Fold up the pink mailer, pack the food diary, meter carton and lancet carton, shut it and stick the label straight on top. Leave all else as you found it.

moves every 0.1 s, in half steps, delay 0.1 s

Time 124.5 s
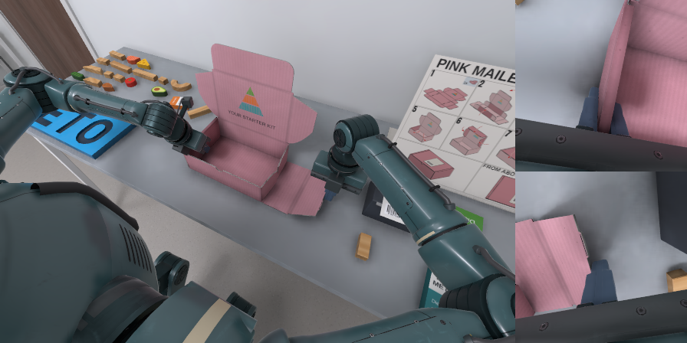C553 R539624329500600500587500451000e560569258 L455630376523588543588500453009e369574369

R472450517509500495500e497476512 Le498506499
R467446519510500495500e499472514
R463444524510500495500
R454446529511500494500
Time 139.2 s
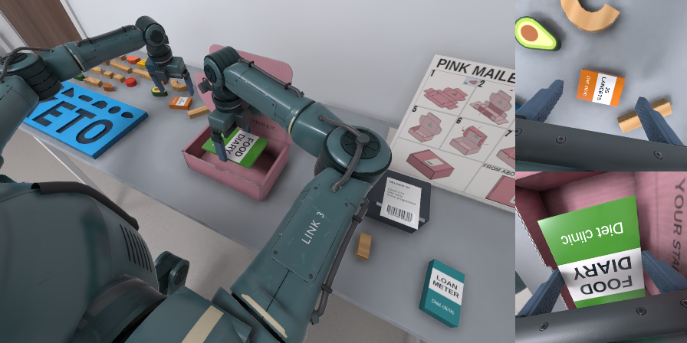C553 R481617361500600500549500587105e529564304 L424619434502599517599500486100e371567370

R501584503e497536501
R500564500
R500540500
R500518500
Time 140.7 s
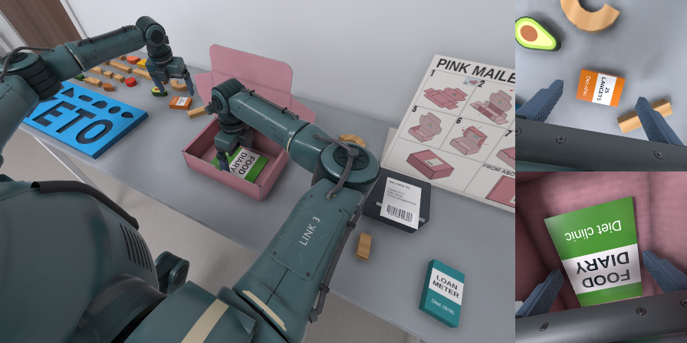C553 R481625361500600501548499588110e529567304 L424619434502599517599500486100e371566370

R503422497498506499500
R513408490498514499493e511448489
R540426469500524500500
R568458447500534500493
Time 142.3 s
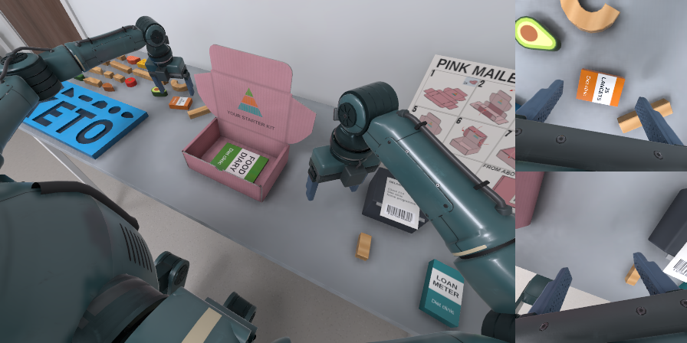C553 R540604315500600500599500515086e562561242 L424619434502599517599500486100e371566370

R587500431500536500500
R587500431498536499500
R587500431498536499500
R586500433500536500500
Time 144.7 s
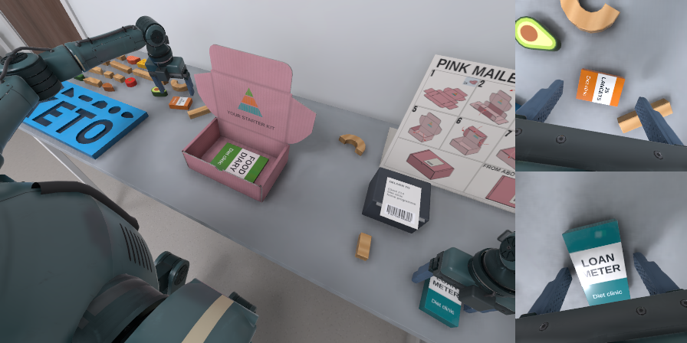C553 R589632276500600500583500444086e556565210 L424619434502599517599500486100e371566370

hold
R500500500500500500496
hold
R500500500500500500496
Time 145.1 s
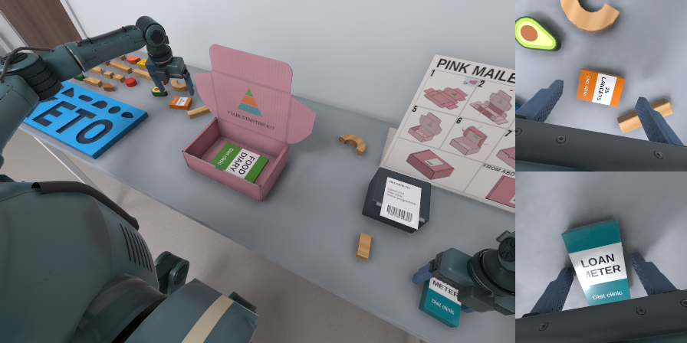C553 R589632275500600500583500444082e556565210 L424619434502599517599500486100e371566370

hold
R500500500500500500496
hold
R500500500500500500496
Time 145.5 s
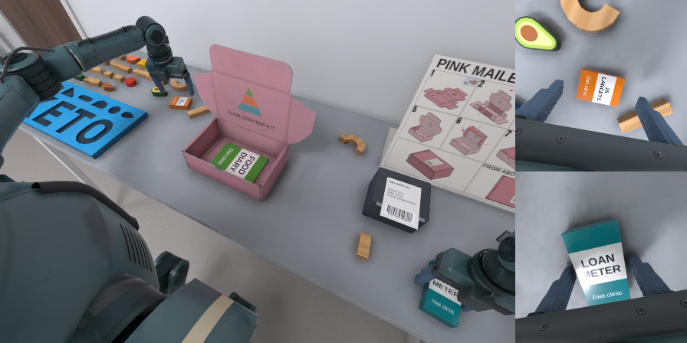C553 R589632275500600500583500444074e556565210 L424619434502599517599500486100e371566370

hold
R500500500500500500496
hold
R500500500500500500496
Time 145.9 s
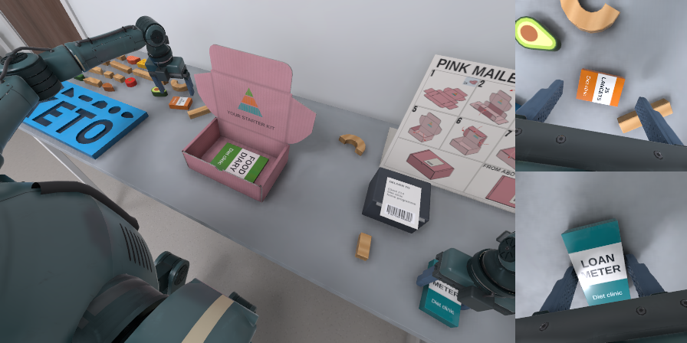C553 R589632275500600500583500444066e556565210 L424619434502599517599500486100e371566370

hold
R500500500500500500496
hold
R500500500500500500496
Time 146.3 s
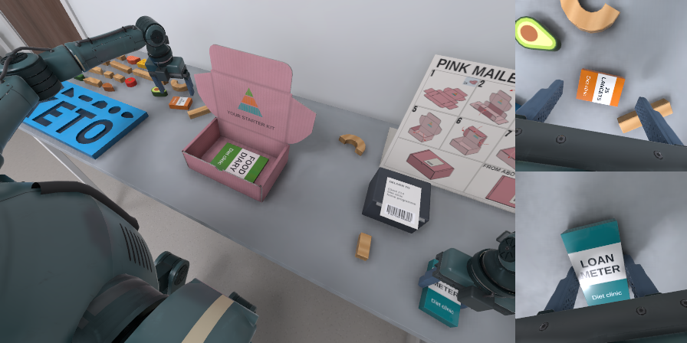C553 R589632275500600500583500444057e556565210 L424619434502599517599500486100e371566370

hold
R500500500500500500496
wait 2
R499454502500500500506
R499408502
R494390504500498500500
R486398509
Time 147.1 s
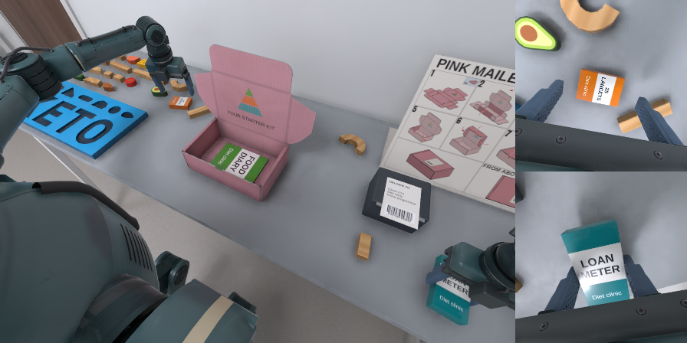C553 R589619276500600500583500444057e555564209 L424619434502599517599500486100e371566370

R462422530500498500500
R439448551
R426474563500498500500
R419492565
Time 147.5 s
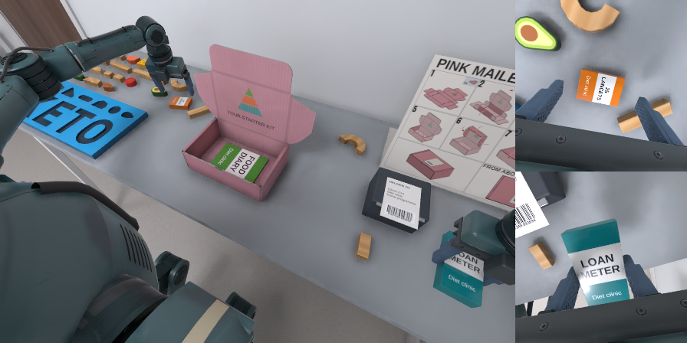C553 R579604284500600500584500445057e557564215 L424619434502599517599500486100e371566370

R416500566500498500500
R415498568
R417498569502498501500e515496562 Le499500502
R418498567502496501500e511492566
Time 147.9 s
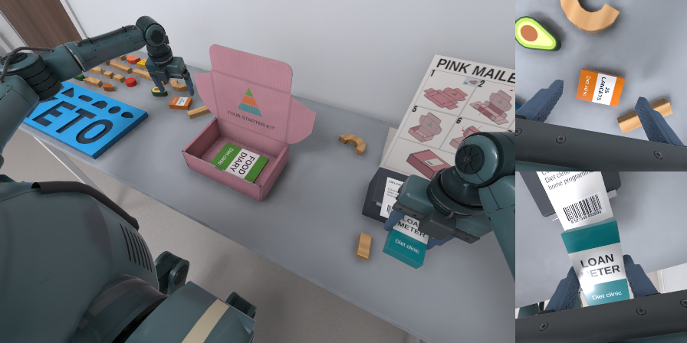C553 R563604296501600500584499446057e560565224 L424619434502599517599500486100e371566370

R416496566
R416498566
R416498566499498502500
R418498567
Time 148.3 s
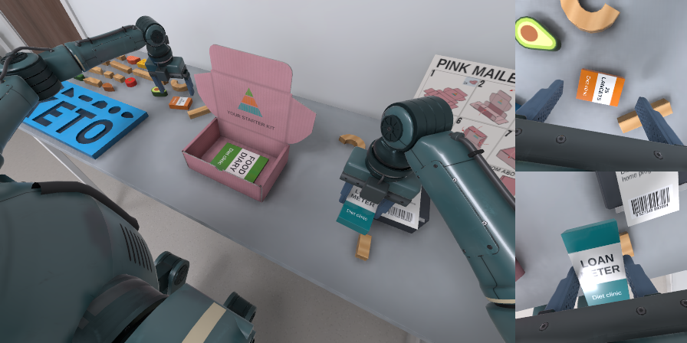C553 R543603313500600500585500448057e562564245 L424619434502599517599500486100e371566370

R418498567500498500500
R418498567e482494590
R416498566503498499500e476492589
R416496566e469494589
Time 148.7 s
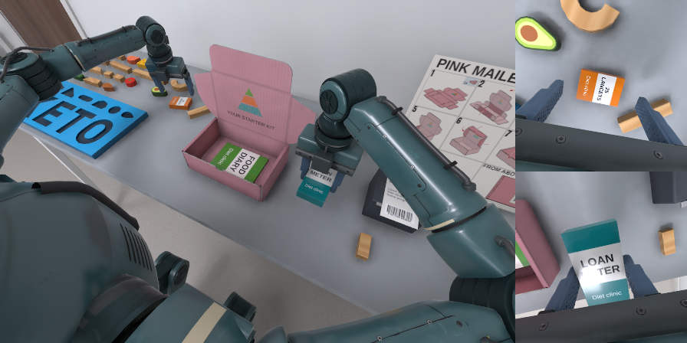C553 R527603326500600499586500449057e559563261 L424619434502599517599500486100e371566370

R416498566502498501500e461492590 Le500504500
R418498567500496500500
R417498569
R418498567502498501500
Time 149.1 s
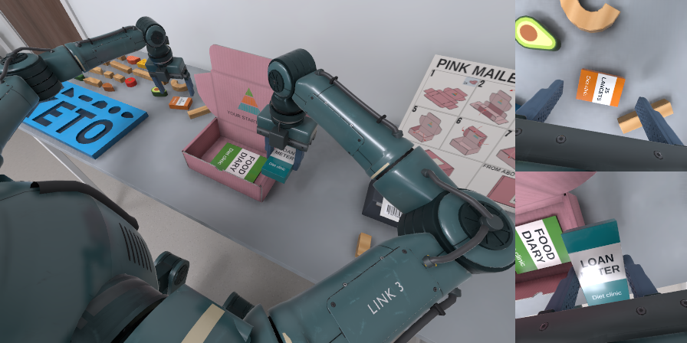C553 R506602342500600499587500451057e547561286 L424619434502599517599500486100e371567370

R428508558
R440514549
R455516538
R472514528
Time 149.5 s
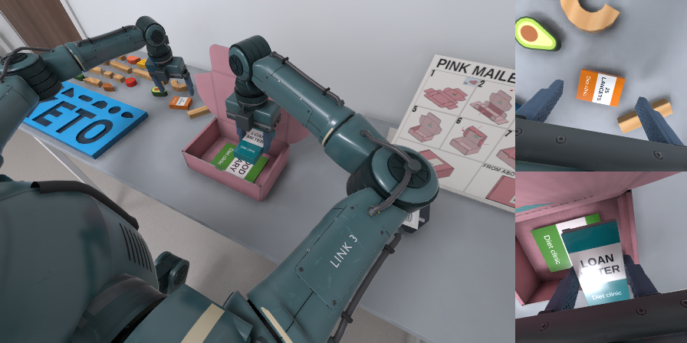C553 R491604355500600500587500452057e536562298 L424619434502599517599500486100e371567370

R488510515
hold
hold
hold
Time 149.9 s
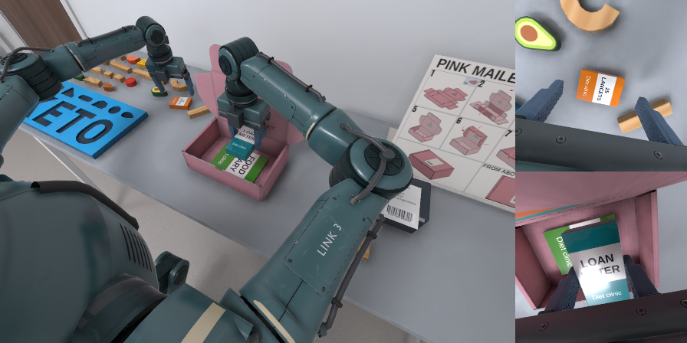C553 R488606357500600500587500451057e535563300 L424619434502599517599500486100e371567370

R502536501e503512499 L501518498500502500500
R504574501e503528497 L499536497
R504590501 L498548499
R500582500500502500500 L500548500
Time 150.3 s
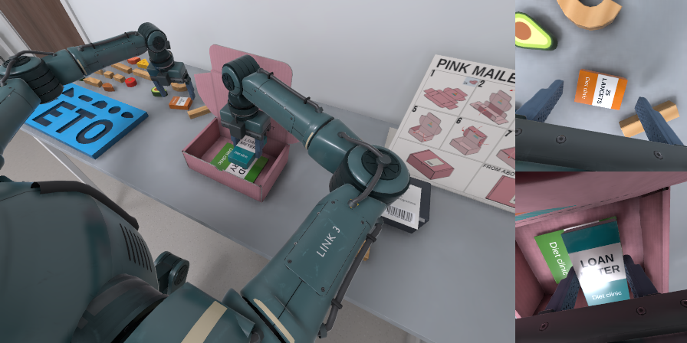C553 R489617358500600500587500451057e535566300 L424624434502599517599500485100e371568370

R500562500 L502538501
R500538500 L500524500501500498496
R500518500
hold
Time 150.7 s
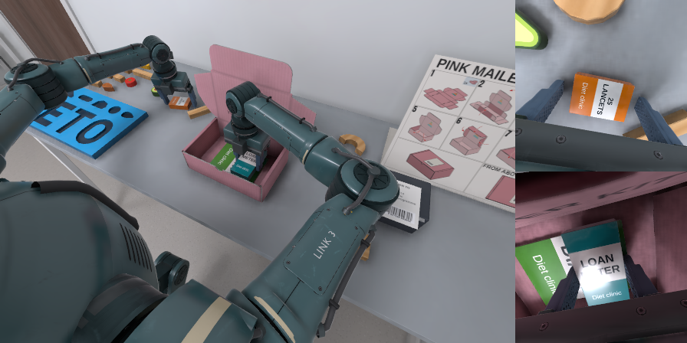C553 R489629358500600500587500451057e535573299 L424632434503598517599500485096e371572369

L500500500500500500496
hold
L500500500500500500496
hold
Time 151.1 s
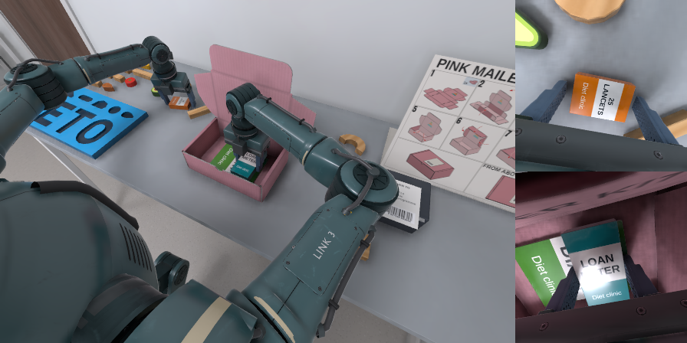C553 R489629358500600500587500451057e535573299 L424632434503598517599499485088e371572369

L500500500500500500496
hold
L500500500500500500496
hold
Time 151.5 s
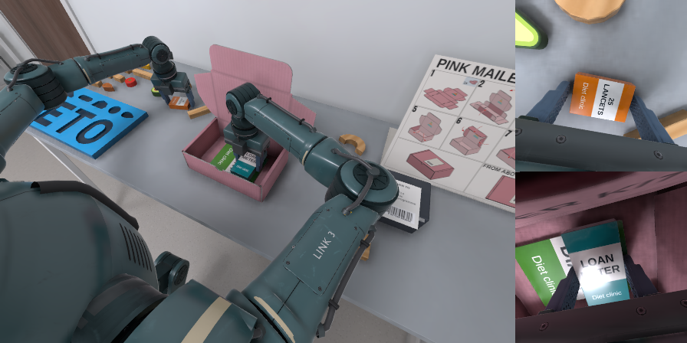C553 R489629358500600500587500451057e535573299 L424632434503598517599499485080e371572369

L500500500500500500496
hold
L500500500500500500496
hold
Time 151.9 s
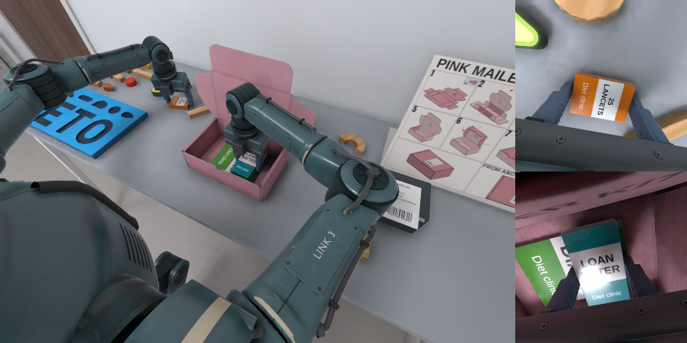C553 R489629358500600500587500451057e535573299 L424632434503598517599499485072e371572369

L500500500500500500496
hold
L500500500500500500496
R500500500500500500515 L500500500500500500506
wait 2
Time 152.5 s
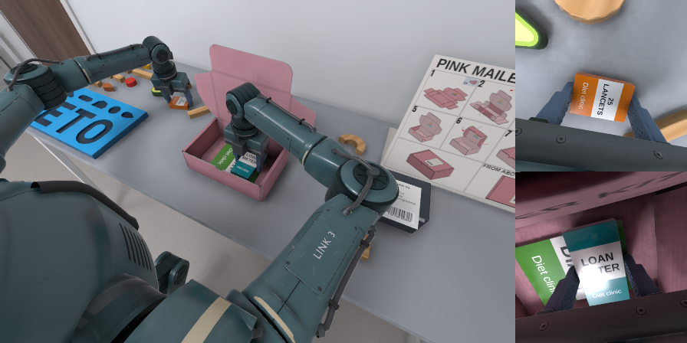C553 R489629358500600500587500451069e535573299 L424632434503598517599499485071e371572369

L500500500500500500506
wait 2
R500496500
R500476500
R500454500
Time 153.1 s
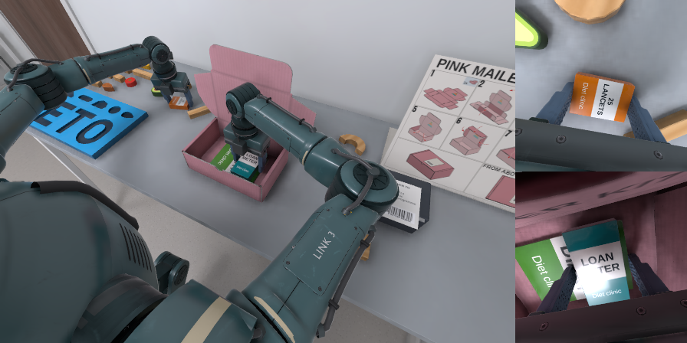C553 R489628358500600500587500451072e535572299 L424632434503598517599499485071e371572369

R500444500
R500440500
R500430500506490500500e509462495
R503422497514480503496e519462484
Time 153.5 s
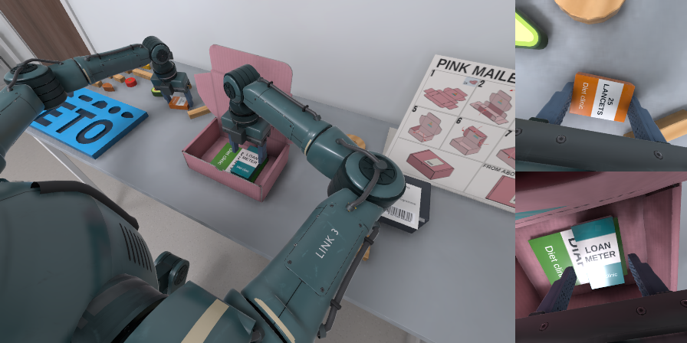C553 R489615358500600501587501451072e536566299 L424632434503598517599499485071e371572369

R520428488520470508500e542472458
R539446477526462510496
R554470467529458509500
R561488464527458508496
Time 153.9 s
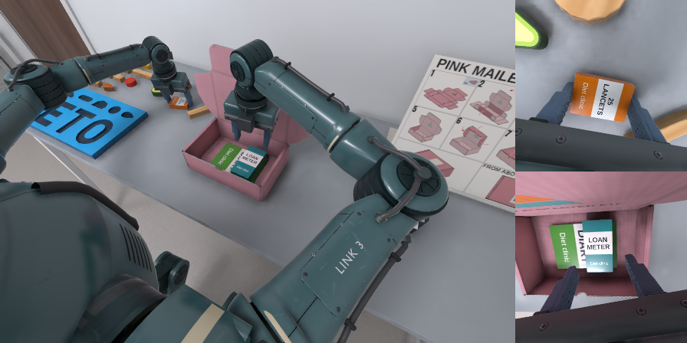C553 R495601354492598518596512476064e548563286 L424632434503598517599499485071e371572369

R565500461527458508500
R565502461528458511496
R563500460526458510500
R563500460526458510496
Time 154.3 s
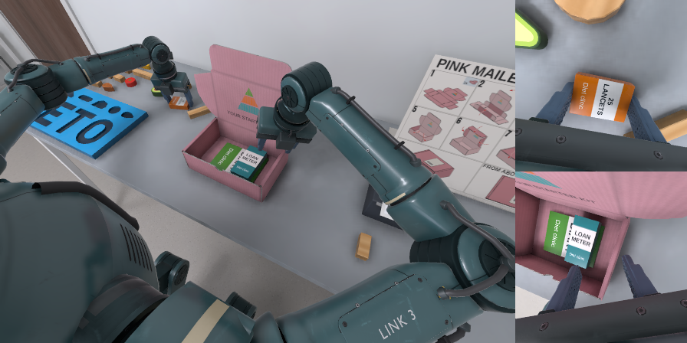C553 R507600346479592532598520506056e557568268 L424632434503598517599499485071e371572369

R564502458529458509500
R564502456529458509496
R563498460527458508500
R564492469529458509496
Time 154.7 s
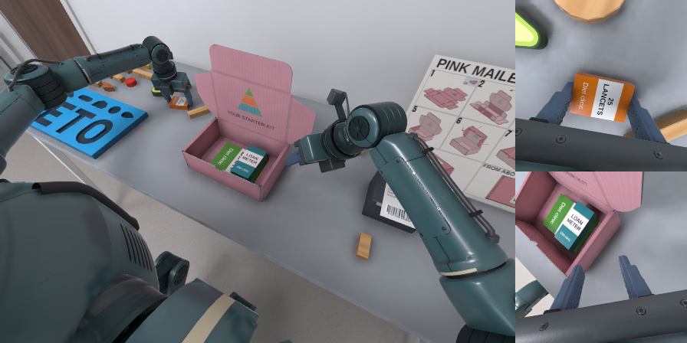C553 R521600337462582542589521540048e561572244 L424632434503598517599499485071e371572369

R554480500529458509500
R540468535529458509496e500506539
R517462560529458509500
R503462570528460506500
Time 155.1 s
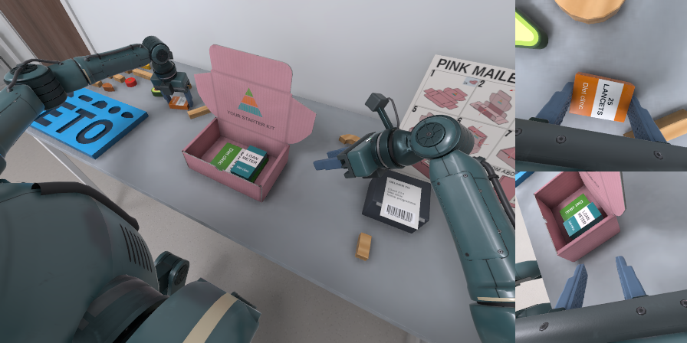C553 R533595339440568543568514573040e561575245 L424632434503598517599500485071e371572369

R498466566522468504500
R498470559516478504500
R501476548509488504500
R500484532
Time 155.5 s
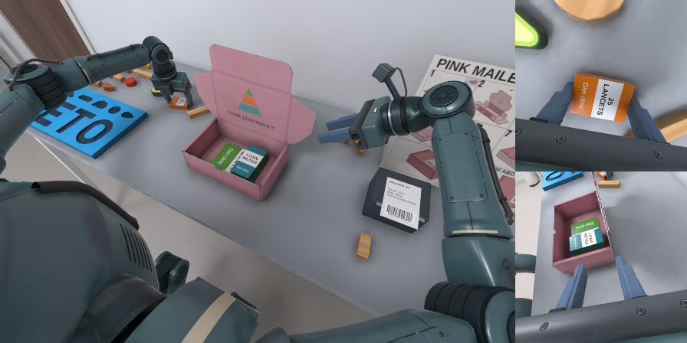C553 R534588351429559539551504586040e559576259 L424632434503598517599499485071e371572369

R500490517
hold
hold
hold
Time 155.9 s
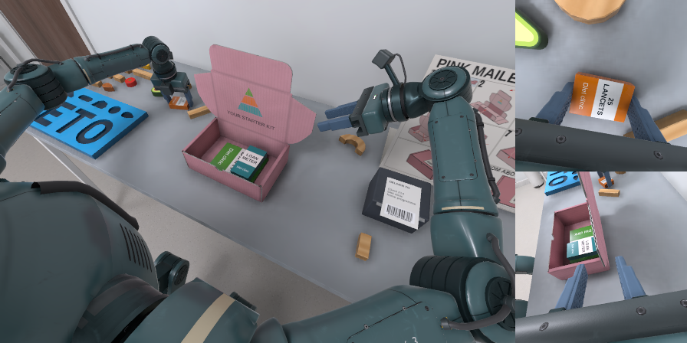C553 R534586355428558538549504587040e557575265 L424632434503598517599499485071e371572369

L500452500500504500500
L501406498500506500500
L503388493500508500500e493448502
L507398481499510502500e491450496
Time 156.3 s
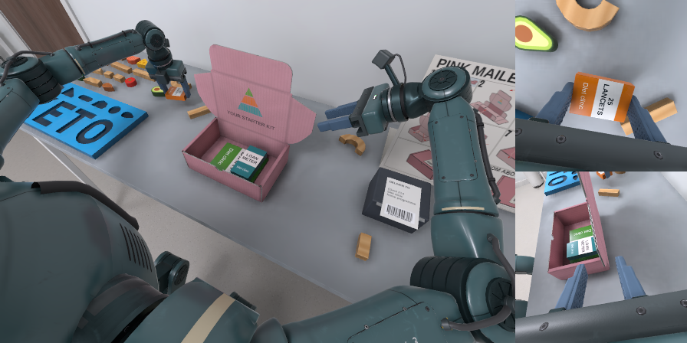C553 R534586355428558538549504587040e557575265 L424619434504598517598499482071e370568370

L515424450499510502500
L523454419500512500500
L530478402498512499500
R500500500 L533494395498510499500
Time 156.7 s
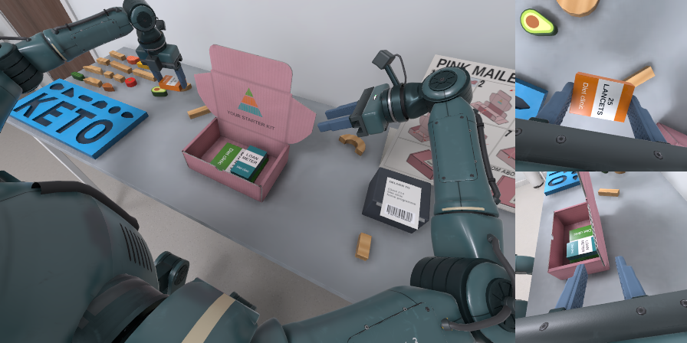C553 R534586355428558538549504587040e557575265 L429603418505598517596500472071e363561368

L533502393498510499500
L533502393498512499500e487494495
Re501494496 L533500393498512499500e494494498
L535500394498512499500e506500502
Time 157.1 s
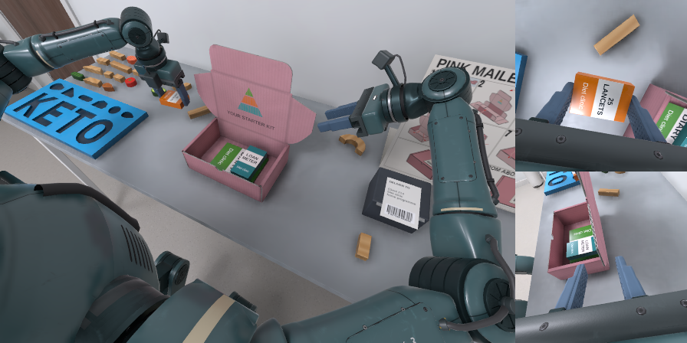C553 R534586355428558538549504587040e557576265 L435604398506598517594500465071e360560367

L548498400498512499500e525498508
L563500411499510502500e551498513
L581494431500510500500e576490515
L593492448498512499500
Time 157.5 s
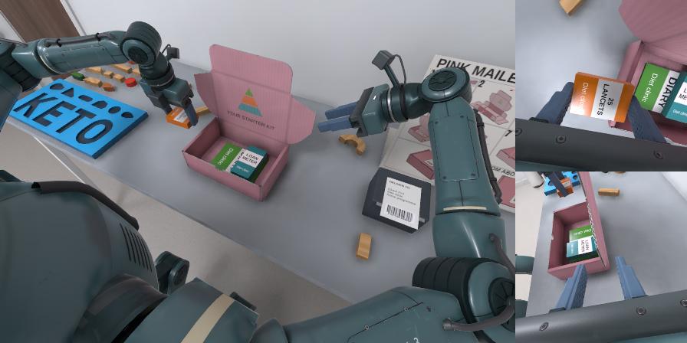C553 R534586355428558538549504587040e558574264 L449603376507598516590500456071e370559370

L592500463498510499500
L579508473501506498500
L559514482
L539516489
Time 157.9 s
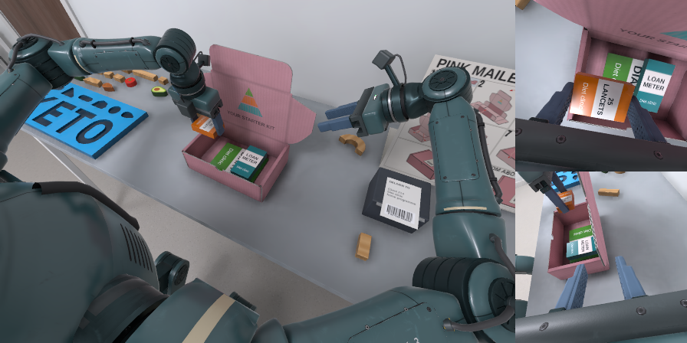C553 R534586355428558538549504587040e558574264 L465603369508598515588500452071e384559370

L520510497
L506504500
hold
hold
L504536501
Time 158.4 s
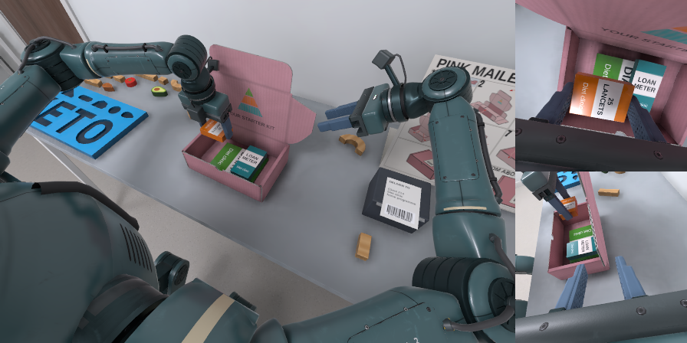C553 R534586355428558538549504587040e558574264 L469605368509598515588500452071e389560370

L507574503499502502500e506528500
L505590504
L502584501
L500564500
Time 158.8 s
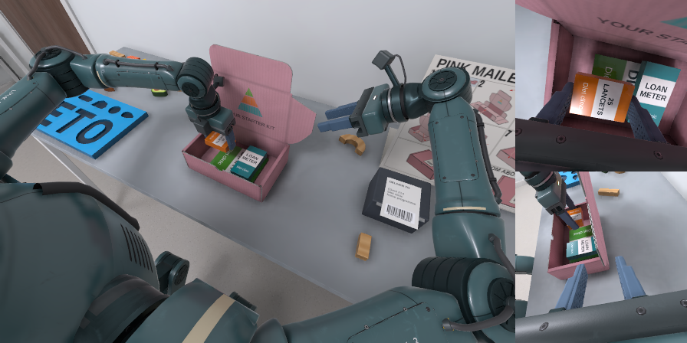C553 R534586355428558538549504587040e558575264 L470621369508599515587500451071e390568370

L500540500
L498518499
L500504500500500500515
L500500500
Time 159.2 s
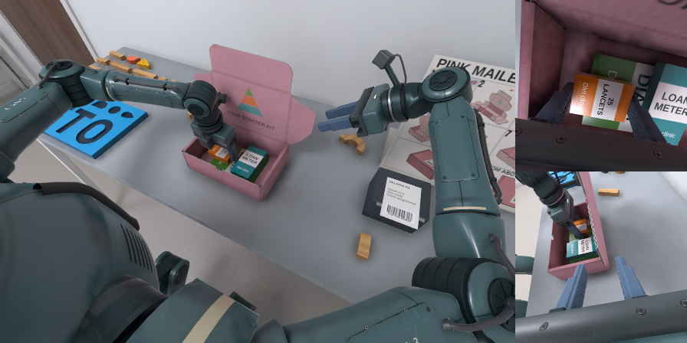C553 R534586355428558538549504587040e558575264 L470628369508599515587500451071e390571370

hold
hold
hold
hold
L500496500
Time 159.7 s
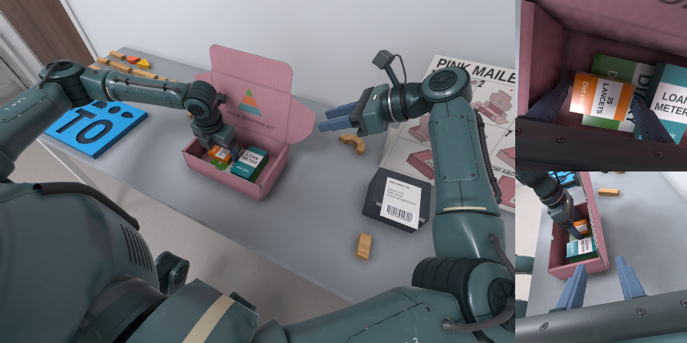C553 R534586355428558538549504587040e558575264 L470628369508599515587500451086e390571370

L500476500
L500452500
L500442500
L500442500500502500500
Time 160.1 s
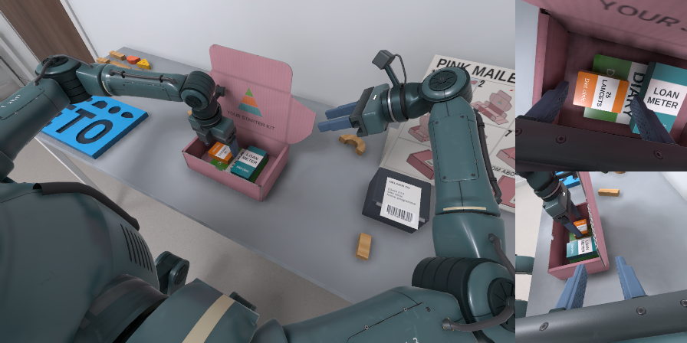C553 R534586355428558538549504587040e558575264 L470620369508599515587500451086e390567370

L499428502501512496500e487464501
L494418504502526490496e470458501
R500500500 L473428513503538486500e437472501
L449450525504544484496
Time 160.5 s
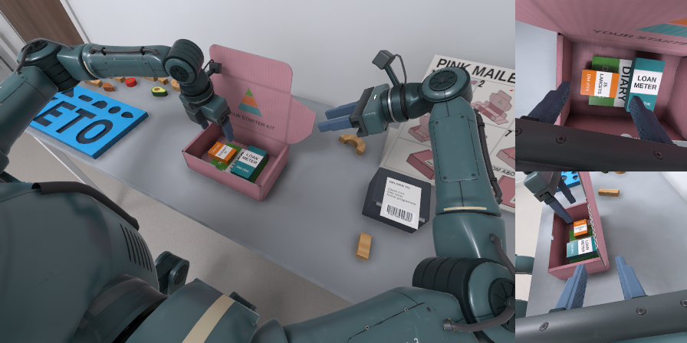C553 R534586355428558538549504587040e558574264 L469605370515598515580497440082e387561370

L434472532503548482500
L425492533503550482496
L424500535503550482500
L424502535503548482496
